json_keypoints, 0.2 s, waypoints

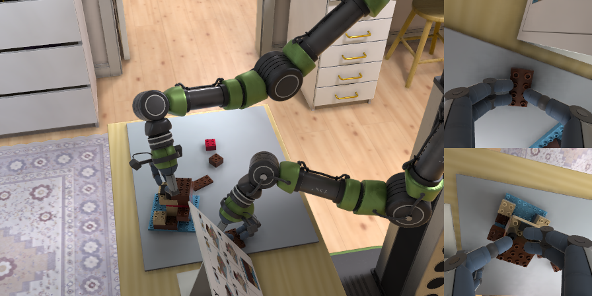R 691 -16 129, 2 -6 -100, 27 -96 6, 15, tips 0 -16 130, 12 16 131, -12 15 131. L 526 91 13, 0 0 -100, 97 25 0, 14, tips 0 16 130, 12 -15 131, -12 -15 131. Base. Camera 733 989 1200, -14 -72 -68, -98 19 0
{"right": {"points": [688.3, -9.4, 248.3, 686.2, 0.4, 127.5, 695.7, -32.9, 129.6], "thumb": [0.0, -16.4, 130.0], "index": [11.5, 15.5, 130.9], "middle": [-11.5, 15.2, 130.7]}, "left": {"points": [526.3, 90.9, 133.4, 543.1, 95.3, 13.4, 509.8, 86.5, 13.4], "thumb": [0.0, 16.4, 129.5], "index": [11.5, -15.0, 131.0], "middle": [-11.5, -15.2, 131.2]}, "base": [0.0, 0.0, 0.000]}

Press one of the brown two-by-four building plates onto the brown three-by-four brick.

{"right": {"points": [686.8, -9.0, 247.1, 685.7, -3.5, 126.0, 695.1, -36.4, 129.3], "thumb": [0.0, -15.9, 129.7], "index": [11.5, 15.5, 131.0], "middle": [-11.5, 14.7, 130.8]}, "left": {"points": [526.4, 91.0, 133.1, 536.2, 93.5, 13.1, 516.9, 88.4, 13.0], "thumb": [0.0, 6.4, 123.6], "index": [11.5, -7.0, 127.1], "middle": [-11.5, -7.2, 127.2]}, "base": [0.0, 0.2, 0.000]}
